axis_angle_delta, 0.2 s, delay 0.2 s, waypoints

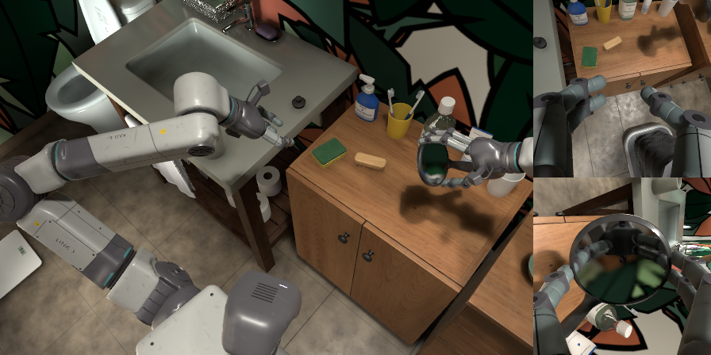R 718 14 305, -12 78 -61, 6 62 78, 107, tips 0 -64 146, 12 60 147, -12 59 147. L 510 285 396, 57 -23 -79, -27 -96 9, 39, tips 0 30 145, 12 -26 146, -12 -26 146. Camera 136 -139 1092, 33 44 -83, 68 -72 -12

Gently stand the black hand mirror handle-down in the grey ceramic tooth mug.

right position: -0.6 1.3 2.4; rotation: 0.63 0.41 -0.66 11.3; gripper: 9.2; thumb: 0.0 2.5 0.2; index: 0.0 -2.0 0.1; middle: 0.0 -1.9 0.1
left position: 1.3 -2.4 0.4; rotation: -0.24 -0.91 -0.35 5.9; gripper: 3.8; thumb: 0.0 -0.1 0.0; index: 0.0 -0.3 0.0; middle: 0.0 -0.3 0.0
